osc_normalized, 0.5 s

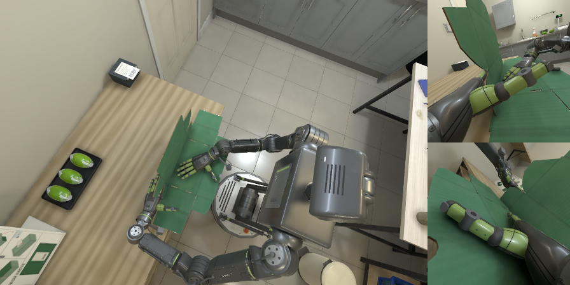R 432 11 794, 24 29 -93, 55 74 38, 96, tips 124 15 34, 27 148 91, 2 159 94, -20 151 89, -41 124 84. L 504 188 863, -27 -47 -84, -38 85 -36, 96, tips 123 -19 41, 31 -146 93, 4 -153 102, -18 -147 95, -39 -125 83. Base. Camera 348 190 1885, 5 -32 -94, -92 -39 9

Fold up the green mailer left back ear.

[-0.002, 0.000, 0.001, 0.000, 0.000, 0.000, -1.00, -0.005, -0.015, 0.028, 0.011, 0.009, -0.016, 0.054, 0.001, 0.000, 0.032, -0.054, 0.058, 0.014, -0.008, 0.010, -0.343, -0.017, -0.161, 0.009, -0.007, -0.068, -1.00, 0.000, 0.000, 0.000, -0.071, 0.012, 0.027, 0.000, 0.000, 0.000, 0.000, 0.000, 0.000, 0.000, 0.000, 0.000, 0.000, 0.000, 0.000]
